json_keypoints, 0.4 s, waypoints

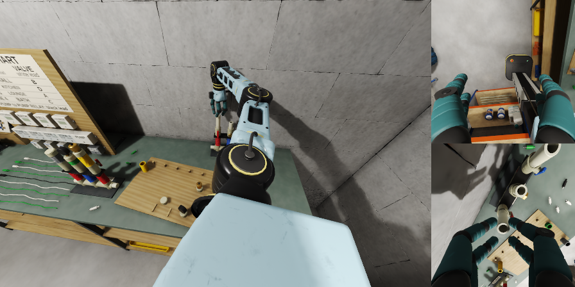R 245 -758 299, 0 2 -100, -64 76 1, 17, tips 19 -17 131, 19 16 131, -19 17 131, -19 -16 131. L 292 258 446, 0 0 -100, 0 -100 0, 112, tips 19 66 131, 19 -66 131, -19 -66 131, -19 66 131. Base. Head -74 43. Camera 74 -82 713, 20 -71 -68, -96 -27 0
{"right": {"points": [244.1, -759.8, 418.5, 256.6, -771.9, 298.3, 232.8, -743.7, 298.7], "thumb": [18.8, -16.7, 131.0], "index": [18.6, 16.4, 131.1], "middle": [-18.6, 16.6, 131.4], "ring": [-18.6, -16.3, 131.1]}, "left": {"points": [291.9, 258.3, 566.1, 291.7, 192.6, 446.0, 291.5, 324.3, 446.1], "thumb": [18.6, 66.1, 131.0], "index": [18.6, -66.1, 131.0], "middle": [-18.6, -66.1, 131.0], "ring": [-18.6, 66.1, 131.0]}, "base": [0.0, 0.0, 0.000], "head": [-1.300, 0.747]}

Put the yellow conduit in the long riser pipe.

{"right": {"points": [244.4, -759.9, 434.5, 256.6, -772.0, 314.3, 232.6, -743.6, 314.8], "thumb": [18.7, -16.7, 131.4], "index": [18.6, 16.6, 131.4], "middle": [-18.6, 16.7, 131.3], "ring": [-18.6, -16.6, 131.3]}, "left": {"points": [291.9, 258.5, 566.1, 291.6, 192.7, 446.1, 291.5, 324.4, 446.1]}, "base": [0.0, 0.1, 0.000], "head": [-1.297, 0.747]}
